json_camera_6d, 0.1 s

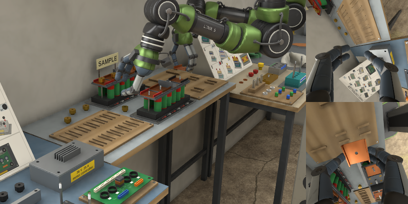R 119 -144 1736, 5 95 31, 69 20 -70, 52, tips 0 -35 145, 12 32 147, -12 36 147. L -81 -50 1219, -52 56 65, 20 82 -54, 34, tips 0 26 146, 12 -25 147, -12 -25 147. Base. Camera 1463, 2 -93 -37
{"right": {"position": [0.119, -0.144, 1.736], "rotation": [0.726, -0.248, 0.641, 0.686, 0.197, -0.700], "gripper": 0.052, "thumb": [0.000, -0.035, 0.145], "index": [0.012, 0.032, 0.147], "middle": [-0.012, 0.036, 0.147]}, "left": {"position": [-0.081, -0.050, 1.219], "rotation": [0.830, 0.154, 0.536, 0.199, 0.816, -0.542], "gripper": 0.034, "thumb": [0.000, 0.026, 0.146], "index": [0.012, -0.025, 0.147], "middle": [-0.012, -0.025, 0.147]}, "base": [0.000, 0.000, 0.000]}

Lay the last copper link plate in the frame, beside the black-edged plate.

{"right": {"position": [0.093, -0.139, 1.670], "rotation": [0.733, -0.300, 0.611, 0.677, 0.229, -0.700], "gripper": 0.037, "thumb": [0.000, -0.025, 0.143], "index": [0.012, 0.024, 0.145], "middle": [-0.012, 0.028, 0.145]}, "left": {"position": [-0.081, -0.050, 1.219], "rotation": [0.830, 0.154, 0.536, 0.198, 0.816, -0.542], "gripper": 0.034, "thumb": [0.000, 0.026, 0.146], "index": [0.012, -0.025, 0.147], "middle": [-0.012, -0.025, 0.147]}, "base": [0.000, 0.000, 0.000]}
